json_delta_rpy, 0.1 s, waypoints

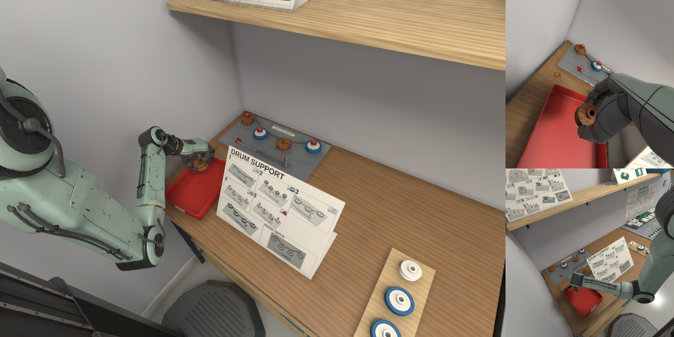R 469 255 116, 0 0 -100, 99 -17 0, 47, tips 20 22 149, 31 88 150, 8 87 150, -14 52 67. Base. Camera 123 -403 855, 45 47 -76, 62 -77 -10

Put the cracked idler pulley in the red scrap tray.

{"arm": {"position": {"x": -38.5, "y": 35.9, "z": -18.1}, "rotation": {"roll": 0.3, "pitch": 0.4, "yaw": 9.5}, "grip": 0.28, "thumb": {"thumb_x": 0.9, "thumb_y": 14.4, "thumb_z": -2.1}, "index": {"index_x": -1.1, "index_y": -7.4, "index_z": -0.8}, "middle": {"middle_x": -0.1, "middle_y": -7.2, "middle_z": -1.6}, "ring": {"ring_x": 0.0, "ring_y": 0.1, "ring_z": 0.0}}, "base": {"forward": -0.8, "left": 0.0, "turn_left": 0.0}}
